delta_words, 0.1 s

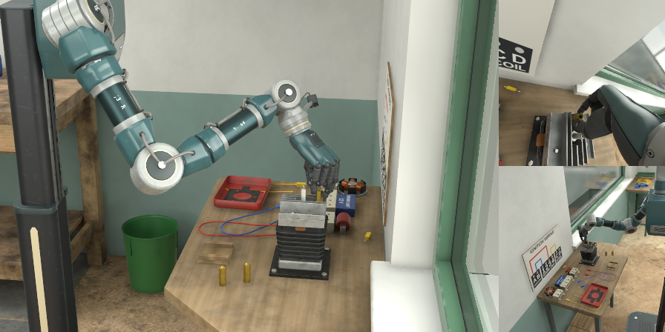R 156 644 1535, -4 100 2, 80 5 -60, 4, tips 16 34 124, 17 61 125, 6 45 63, -10 43 56, -22 42 51. Base. Camera 829, 0 36 93, 100 0 0

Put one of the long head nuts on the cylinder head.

R right 1 near 1 tipaway 1 ccw 31 tipleft 2 open 2t500498500i500501499m500500500r500500499l500500500 B500500500
